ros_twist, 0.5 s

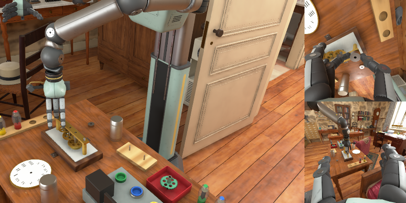R 536 -347 358, 41 91 -7, 91 -40 8, 126, tips 0 -75 145, 23 74 147, 0 74 147, -23 74 147. L 630 84 116, -1 -1 -100, -50 -86 1, 21, tips 0 20 144, 23 -78 145, 0 -19 146, -23 -78 145. Base. Camera 1090 978 791, -64 -57 -52, -71 70 10

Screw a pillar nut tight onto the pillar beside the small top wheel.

right_twist: {linear: {x: 0.000, y: 0.000, z: 0.000}, angular: {x: 0.00, y: 0.00, z: 0.00}}
right_gripper: {position: 0.126}
right_thumb: {thumb_x: 0.000, thumb_y: 0.000, thumb_z: 0.000}
right_index: {index_x: 0.000, index_y: 0.000, index_z: 0.000}
right_middle: {middle_x: 0.000, middle_y: 0.000, middle_z: 0.000}
right_ring: {ring_x: 0.000, ring_y: 0.000, ring_z: 0.000}
left_twist: {linear: {x: 0.001, y: 0.001, z: -0.001}, angular: {x: -0.02, y: 0.00, z: -0.53}}
left_gripper: {position: 0.024}
left_thumb: {thumb_x: 0.000, thumb_y: 0.037, thumb_z: 0.013}
left_index: {index_x: 0.000, index_y: 0.000, index_z: 0.000}
left_middle: {middle_x: 0.000, middle_y: -0.053, middle_z: 0.022}
left_ring: {ring_x: 0.000, ring_y: 0.000, ring_z: 0.000}
cmd_vel: {linear: {x: 0.000, y: 0.000}, angular: {z: 0.000}}
